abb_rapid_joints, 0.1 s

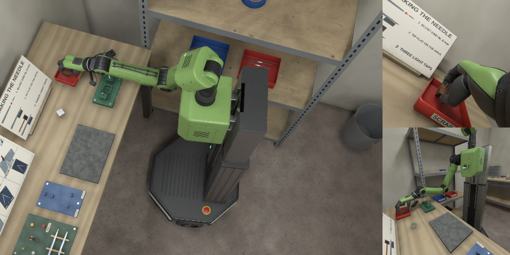R joints 17 13 90 -44 14, 657 -270 43, 45 -8 -89, 88 -16 45, 23, tips 15 26 124, 23 64 125, 7 64 125, -10 43 56. Torso joints 679. Base. Camera 130 606 1774, -3 -36 -93, -99 -9 7
MoveAbsJ [17.2,13.0,89.8,-44.2,14.0], vmax, fine, tool0;
g_MoveTo 22.6;
Set_thumb [14.8,26.4,124.3];
Set_index [23.4,63.9,125.1];
Set_middle [6.8,64.2,125.3];
Set_ring [-9.8,42.8,55.7];
Set_torso [678.7];
Set_base [0.0,0.0,0.0];

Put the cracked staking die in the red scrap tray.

MoveAbsJ [17.5,12.8,87.7,-42.2,13.8], vmax, fine, tool0;
g_MoveTo 7.6;
Set_thumb [16.4,48.0,118.1];
Set_index [22.3,53.2,121.9];
Set_middle [5.6,54.7,121.0];
Set_ring [-9.8,42.4,56.1];
Set_base [0.1,0.0,0.0];
